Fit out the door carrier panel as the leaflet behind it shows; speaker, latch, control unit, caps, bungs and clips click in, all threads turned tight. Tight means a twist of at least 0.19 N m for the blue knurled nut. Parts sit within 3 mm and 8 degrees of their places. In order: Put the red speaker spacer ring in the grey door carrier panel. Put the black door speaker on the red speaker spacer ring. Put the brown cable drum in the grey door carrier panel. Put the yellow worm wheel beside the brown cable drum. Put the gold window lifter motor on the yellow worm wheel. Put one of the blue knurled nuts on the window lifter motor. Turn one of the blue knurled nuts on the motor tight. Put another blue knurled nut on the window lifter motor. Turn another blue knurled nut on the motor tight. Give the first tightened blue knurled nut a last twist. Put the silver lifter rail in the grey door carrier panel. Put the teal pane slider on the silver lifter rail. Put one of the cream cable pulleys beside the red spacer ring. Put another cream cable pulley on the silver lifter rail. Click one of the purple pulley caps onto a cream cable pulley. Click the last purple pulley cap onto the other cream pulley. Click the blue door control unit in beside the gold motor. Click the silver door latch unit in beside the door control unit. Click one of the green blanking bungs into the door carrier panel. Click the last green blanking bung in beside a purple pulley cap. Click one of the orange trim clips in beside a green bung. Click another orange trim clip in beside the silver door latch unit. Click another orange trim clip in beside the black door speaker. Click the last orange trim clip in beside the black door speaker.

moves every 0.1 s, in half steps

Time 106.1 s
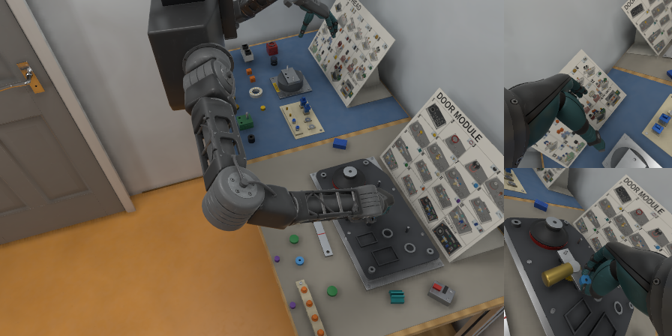C550 R565752412500600502571499570015t514531624i524562625m506561625r490541558e477659364 L541710579500600499400500508096t515512623i521394624m504394625r487393622e455713623

R498500500500544500500
R498500500500544500500
R498500500500544500500r500502499
R498500502500544500500
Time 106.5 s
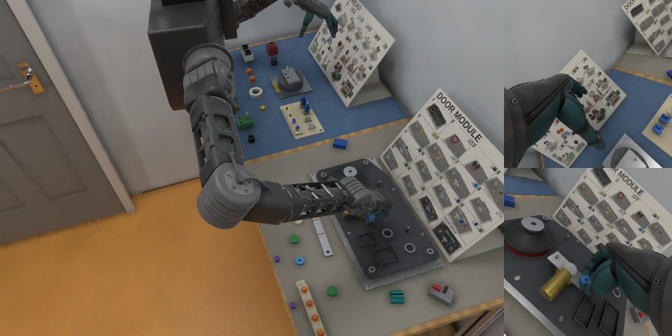C550 R565752411500600501589500545015t515531624i524562626m506561625r490542556e476656364 L541710579500600499400500508096t515512623i521394624m504394625r487393622e455713623

R498500502500544500500
R498500502502544500500
R498500502502544500500
R498502502500554500500
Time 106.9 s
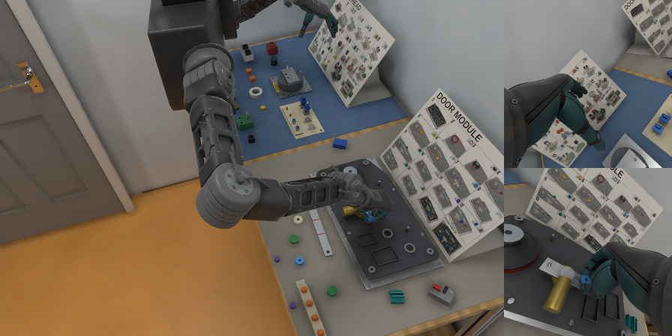C550 R565752411500600502599499516015t515531624i524562626m506561625r490544555e476656364 L541710579500600499400500508096t515512623i521394624m504394625r487393622e455713623

R498502502500576500500
R498500502500594500500
R500500504500608500500
R500500504500614500500
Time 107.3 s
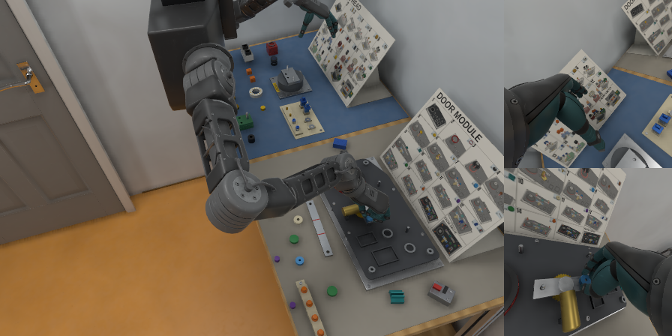C550 R565752411501600501590499457015t515531624i524562626m506561625r490544555e480665366 L541710579500600499400500508096t515512623i521394624m504394625r487393622e455713623

R500500504500616500500e560592539
R502500502500616500500
R502500502500616502500
R502500502500612502500t502511497i499494498m500495498
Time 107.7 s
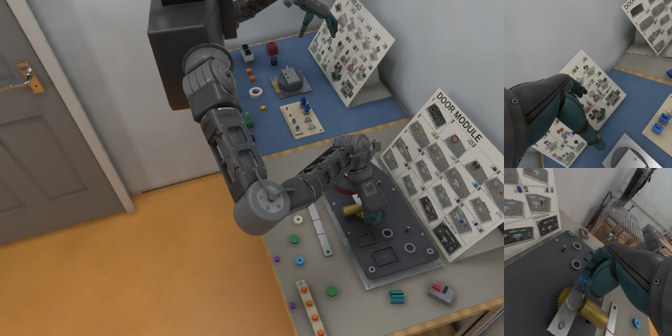C550 R565752412502600500531499405015t514531624i524561625m506561625r490544555e492683374 L541710579500600499400500508096t515512623i521394624m504394625r487393622e455713623

R502500502500596502500t501503499i500498499m500499499
R502500502500572502500t501499500i500502500m500501500e538534540
R500500502500538502500t501497500i500504500m500503500
R500500502500514502500t501495500i500507500m500505500
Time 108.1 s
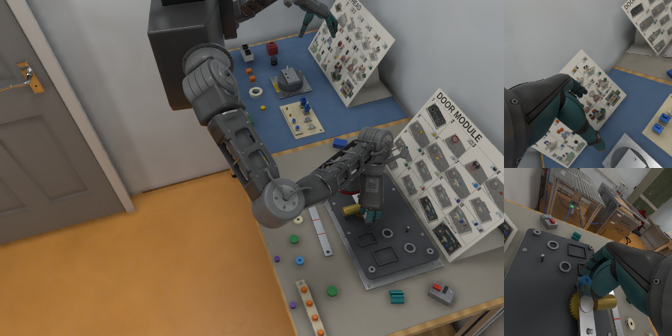C550 R566752412502600498480499402019t514529624i524563625m506563625r490544555e499691382 L541710579500600499400500508096t515512623i521394624m504394625r487393622e455713623

Rt501495500i500507500m500506500r500498505
Rt501497500i500504500r500497506
Rr500498507
Rr500499506
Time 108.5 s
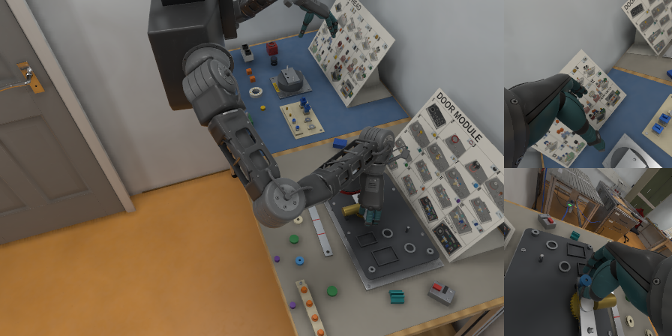C550 R565752412501600498479499402029t515525624i524569625m506569625r490541561e500692383 L541710579500600499400500508096t515512623i521394624m504394625r487393622e455713623

hold
Rm501500500r500499503
hold
Rr500500501
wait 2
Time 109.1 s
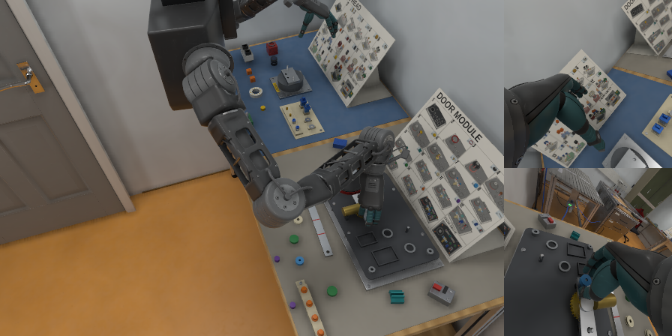C550 R565752412501600499479499402030t515525624i524569625m507569625r490540566e500692383 L541710579500600499400500508096t515512623i521394624m504394625r487393622e455713623

R500498500500476500500
R500498500500446500500
R498498498500416500500
R498498498500398500500
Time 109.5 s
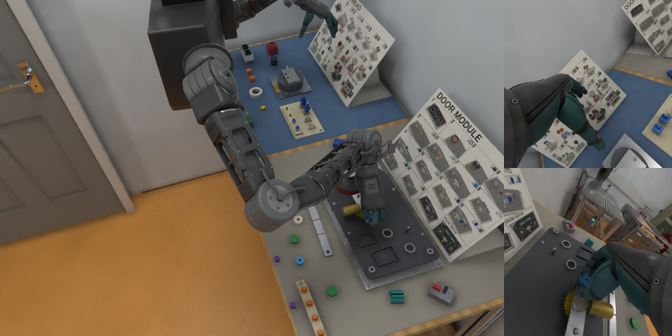C550 R565752412501600499521499402029t515525624i524569625m507569625r490540566e495687378 L541710579500600499400500508096t515512623i521394624m504394625r487393622e455713623

R498496500500388500500
R498496500500384500500
R498498500500384500500
R498498498500384500500
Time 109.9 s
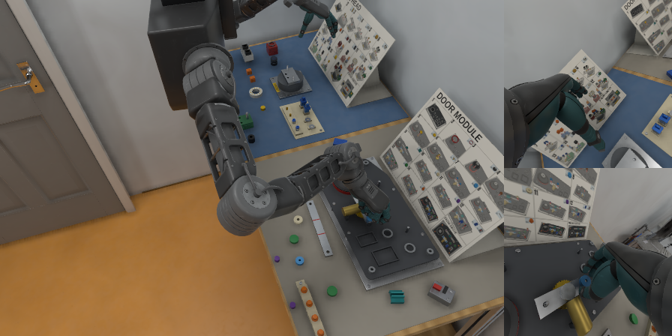C550 R565752412501600500585499447029t515525624i524569625m507569625r490540566e483670367 L541710579500600499400500508096t515512623i521394624m504394625r487393622e455713623

R498498498502392500500
R498498498502402500500
R500498498502416500500
R502498498502436500500
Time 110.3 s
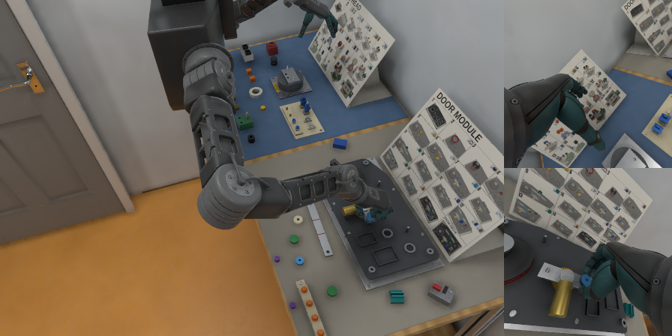C550 R564751412500600500600500510029t515525624i524569625m507569625r490540566e476657364 L541710579500600499400500508096t515512623i521394624m504394625r487393622e455713623

R502498498502450498500
R502500498502456500500
R502500498500456500500
R502500498500456500500
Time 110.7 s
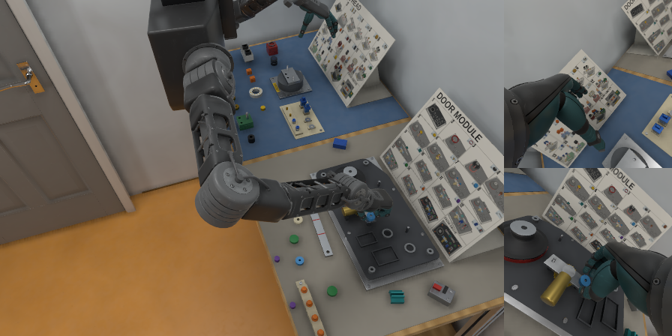C550 R565751411500600501592500540029t515525624i524569625m507569625r490540566e475655364 L541710579500600499400500508096t515512623i521394624m504394625r487393622e455713623

R500500500500456500500
R502500500500456500500
R502500500500456500500
R500500500500456500500
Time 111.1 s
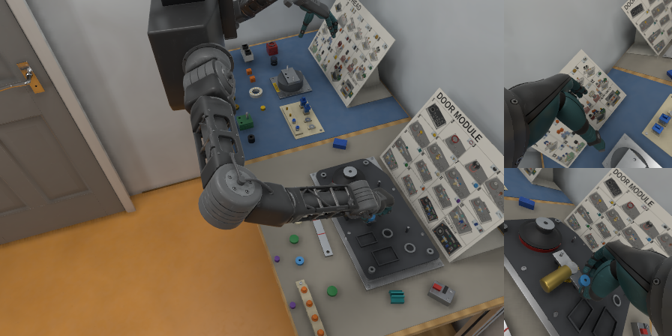C550 R565751411500600501575499566029t515525624i524569625m507569625r490540566e476657364 L541710579500600499400500508096t515512623i521394624m504394625r487393622e455713623

R500500500500452500500
R500500502500436500500
R502500502500420500500
R502500502500404500500e549562521
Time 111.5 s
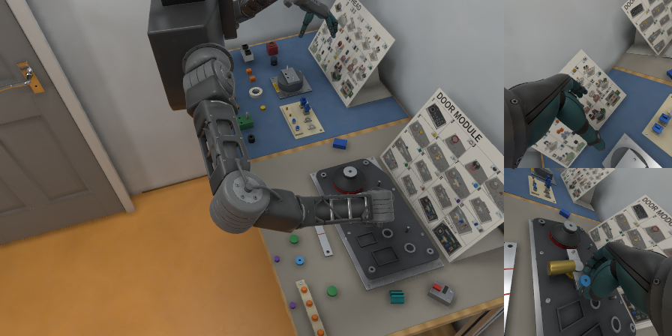C550 R565751411499600501544499590029t515525624i524569625m507569625r490540566e480664365 L541710579500600499400500508096t515512623i521394624m504394625r487393622e455713623

R502500500500394500500
R502500500498386500500
R500502500498384502500
R502504502498384502500t500504500i500495500m500496500
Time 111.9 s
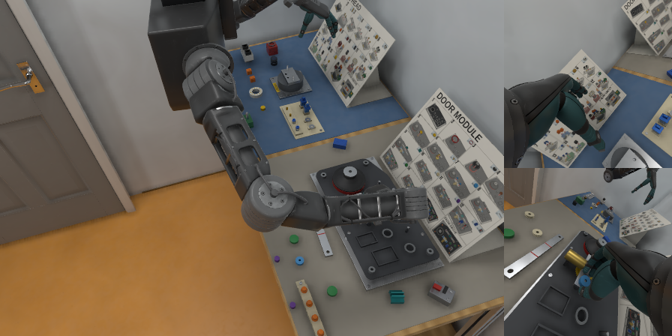C550 R565751412499600502459498591029t515525624i524569625m507569625r490540566e494678373 L541710579500600499400500508096t515512623i521394624m504394625r487393622e455713623

R502504500498384500500e579532555
R502504500496394500500i500495500m500496500
R502502498496414500500t499503500i500495500m500496500
Rt499503500i500495500m500496500
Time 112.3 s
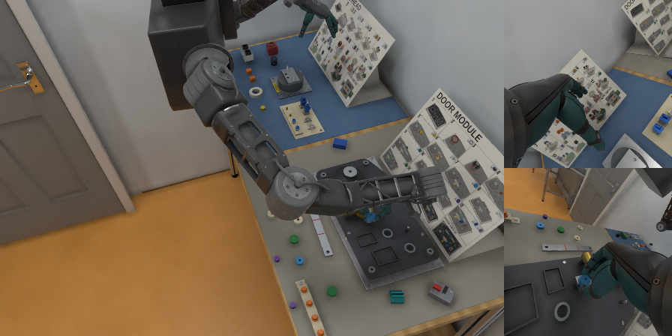C550 R566751412499600501411498546020t515529624i524564626m507564625r490540566e507683383 L541710579500600499400500508096t515512623i521394624m504394625r487393622e455713623

R498504498496510500500i500499500m500496500
R498502496498560500500t500498500m500496500
R500502496498594500500t501501500i499497499m499500500
R500502496500610500500t502508498i499494498m499497498r500500499
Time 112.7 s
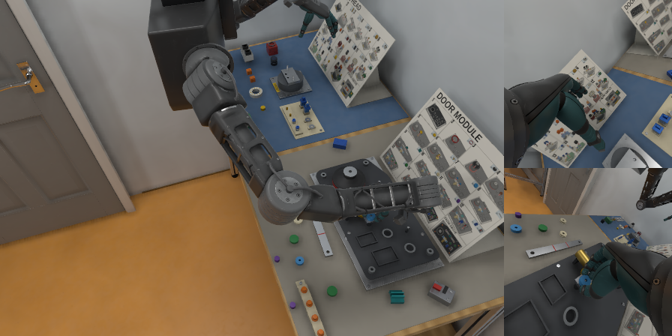C550 R565752412498600500440499580019t515528624i524562625m506563626r490540566e502682379 L541710579500600499400500508096t515512623i521394624m504394625r487393622e455713623

R500502496500616500500t502515496i499491498m499494497r500500497e423458444
R500500498500618498500t502517495i499491498m500491497
R500500498500618498500r500500497
R498500498502612498500i498491497m500491496r500500497
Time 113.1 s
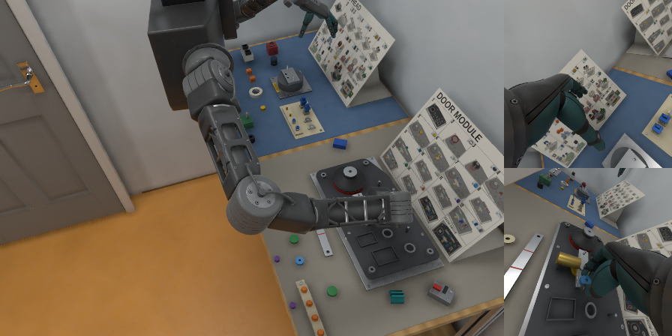C550 R565752412498600500516500599015t514531624i524560626m506562625r490540563e487672369 L541710579500600499400500508096t515512623i521394624m504394625r487393622e455713623

R498500498502602498500i498492497
R498500498500592498500r500500497
R498500498500574498500r500500497
R498500498502558498500
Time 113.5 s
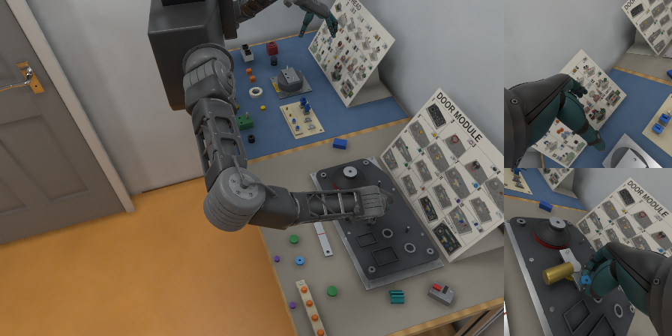C550 R565752412499600501568500573015t514531624i524560625m506562625r490540559e478660365 L541710579500600499400500508096t515512623i521394624m504394625r487393622e455713623

R498500498502548500500r500501497
R498500498500544500500
R498500500500544500500
R498500500500544498500m499492497r500501499
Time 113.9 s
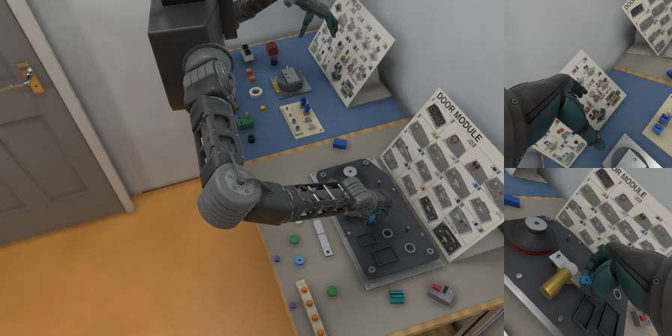C550 R565752412500600502587499549015t514531624i524561625m506562625r490541557e476657364 L541710579500600499400500508096t515512623i521394624m504394625r487393622e455713623

R498500500500544500500
R498500500500544500500
R498500500500544500500t503513496m500492497r500501499
R498500500500544500500t503511497i498493498m500493498
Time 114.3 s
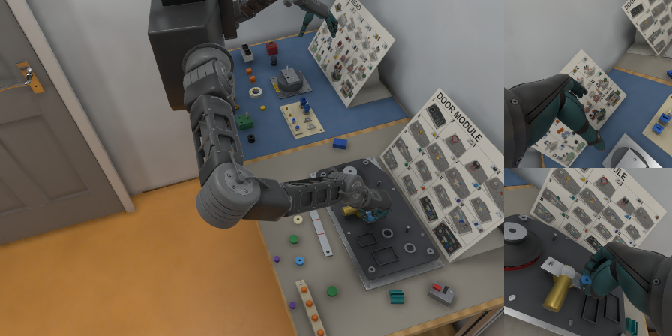C550 R565752412500600501598499520015t514531624i524561625m506562625r490543556e476656364 L541710579500600499400500508096t515512623i521394624m504394625r487393622e455713623

R498500500500556500500
R498500500500576500500t503512497m500492497
R500500502500594498500t502510497m500493497
R500500502500606498500t501512497i498491497
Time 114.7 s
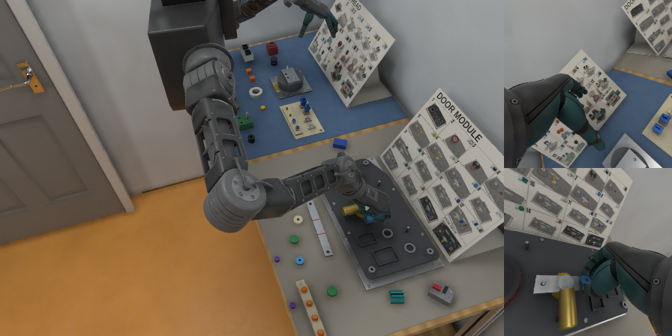C550 R565752412502600501594499466016t514531624i524561626m506562625r490543555e478662365 L541710579500600499400500508096t515512623i521394624m504394625r487393622e455713623

R500500502502614500500t502514496m500492497e554584529
R500500502502616500500t502515496i498491497
R500500502500616502500t503515495
R500500502500616502500t503516495
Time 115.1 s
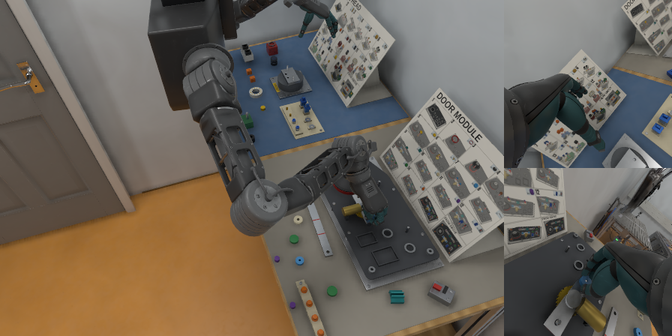C550 R565752412502600500541499409015t513531624i524560625m506562625r490543555e489679371 L541710579500600499400500508096t515512623i521394624m504394625r487393622e455713623

R500500502500612502500t503511497i499494498m500494498
R500500502500594502500t501503499i500499499m500498499
R498500502500570502500t502498500i500502500m500501500e538534540
R498500502500540502500t503496500i500504500m500503499
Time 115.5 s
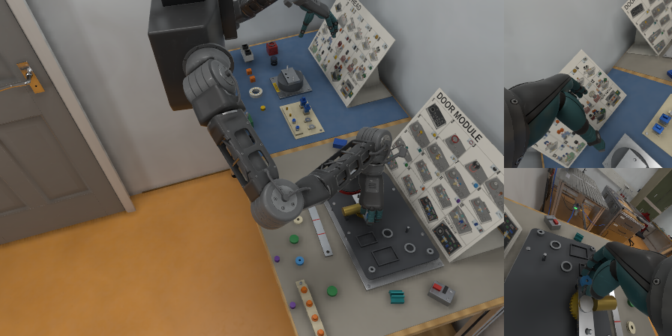C550 R566752412502600499482499402018t511530624i524562625m506564626r490543555e498691382 L541710579500600499400500508096t515512623i521394624m504394625r487393622e455713623

Rt503494500i500507500m500505499r500500501
Rt502494501i499508500m500506500r500498505
Rt501497500i499506500m500504500r500498507
Ri500502500m500501500r500498508
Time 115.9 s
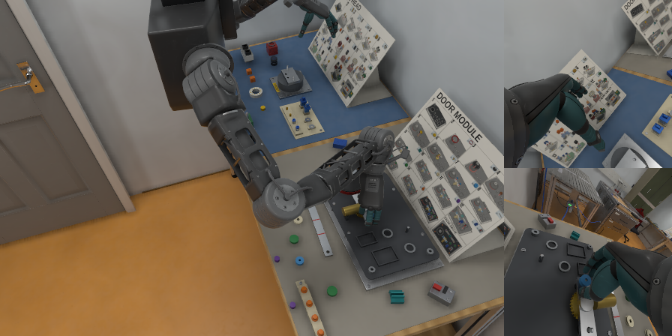C550 R565752412501600499479499402031t514524624i523570625m506569625r490541561e500692383 L541710579500600499400500508096t515512623i521394624m504394625r487393622e455713623

Rt501501500
Rr500499504
hold
hold
R500500500500476500500
